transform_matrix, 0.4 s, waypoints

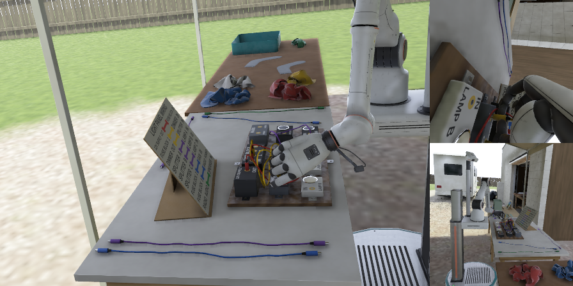R 439 388 61, 70 -47 -55, 56 83 2, 0, tips 23 54 153, 31 80 157, 9 64 89, -14 61 79, -31 60 72. Base. Camera 318 1668 687, 21 -91 -36, -98 -18 -11
matrix: -0.444 0.565 0.695 0.439 0.319 0.825 -0.466 0.388 -0.837 0.015 -0.547 0.061; gripper: 0.000; thumb: 0.023 0.054 0.153; index: 0.031 0.080 0.157; middle: 0.009 0.064 0.089; ring: -0.014 0.061 0.079; little: -0.031 0.060 0.072
base: 0.000 0.000 0.000

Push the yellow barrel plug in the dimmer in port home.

matrix: -0.457 0.566 0.687 0.437 0.320 0.824 -0.466 0.386 -0.830 0.007 -0.558 0.060; thumb: 0.026 0.060 0.151; index: 0.028 0.072 0.152; middle: 0.009 0.063 0.095; ring: -0.014 0.060 0.083; little: -0.030 0.058 0.077
